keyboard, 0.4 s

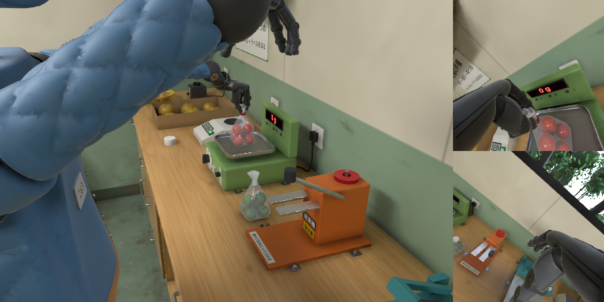R 54 107 709, 0 100 0, 95 0 30, 96, tips 17 -13 122, 29 106 123, 6 107 125, -18 107 121. L 54 424 1363, 17 97 19, -66 25 -71, 12, tips 17 -31 124, 24 -58 125, 6 -61 124, -13 -55 121. Camera 710, -1 41 91, 100 2 0

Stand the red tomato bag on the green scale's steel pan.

L> a1 f12 x11
